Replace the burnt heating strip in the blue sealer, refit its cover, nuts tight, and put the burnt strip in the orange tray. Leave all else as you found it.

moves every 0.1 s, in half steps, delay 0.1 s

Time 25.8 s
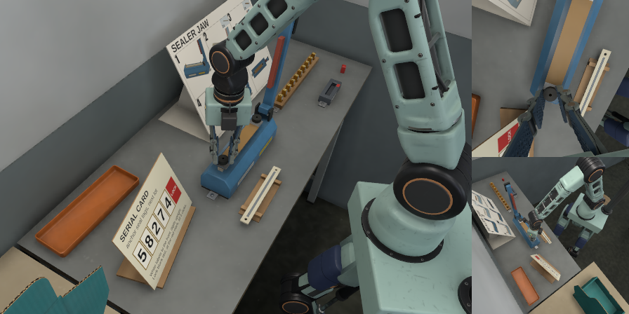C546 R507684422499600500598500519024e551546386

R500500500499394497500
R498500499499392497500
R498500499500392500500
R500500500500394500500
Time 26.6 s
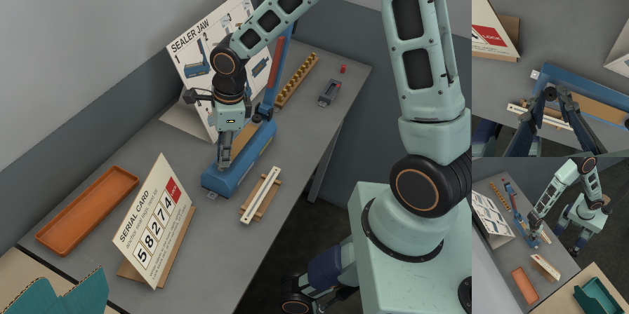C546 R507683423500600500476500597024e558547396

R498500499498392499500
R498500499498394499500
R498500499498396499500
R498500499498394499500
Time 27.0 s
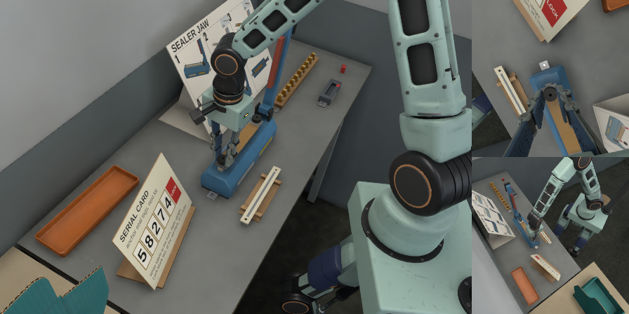C546 R507683423500600501412500548024e563548403

R498502499498394499500
R498502499498394499500
R498502499498402499500
R498502499498438499500
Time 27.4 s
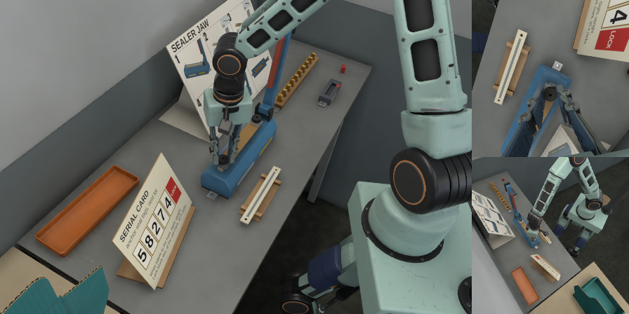C546 R507683423500600500405500470024e568550409

hold
R498502499500498500500
hold
R500500500500500500500
hold
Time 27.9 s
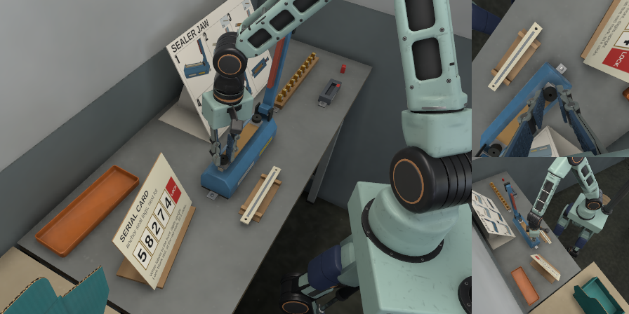C546 R507683423500600500412500453024e569552411

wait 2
R498500499500502500510
R498502499500510500500
R500502500500546500500
R502500501500586500500
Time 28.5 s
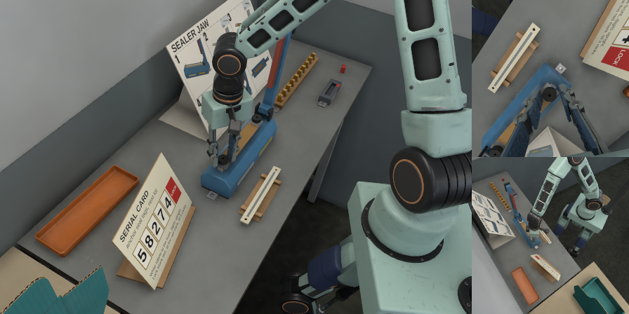C546 R507684422500600500408500460035e569552411

R501498498500604500500
R501500498500606500500
R500500500500608500500
R500500500500606500500
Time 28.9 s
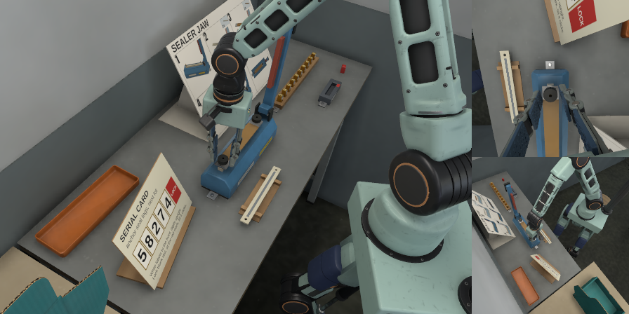C546 R507684422500600500407500536035e565549405

R500498500502606501500
R500498500501606498500
R500500500500606500500
R499500502500606500500
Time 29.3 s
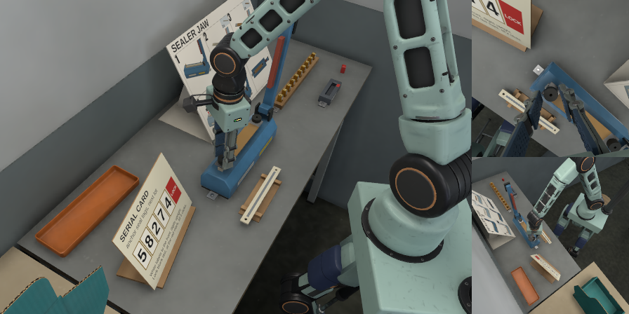C546 R507683422500600500463500593035e560547398

R500500500500606500500
R500500500500604500500
R500500500500604500500
R500500500502608501500e484498479
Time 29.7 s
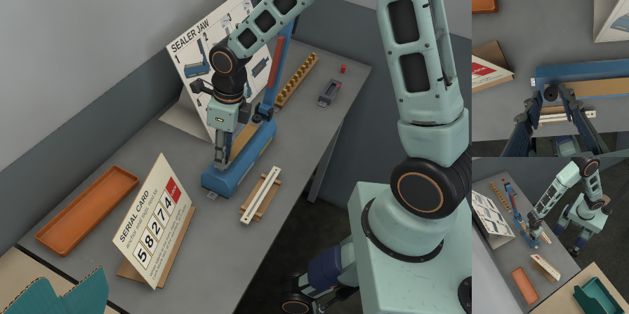C546 R507683422500600499541501591035e556546393

R500500500502608501500
R501500498500606500500
R500500500500606500500
R500500500500604500500
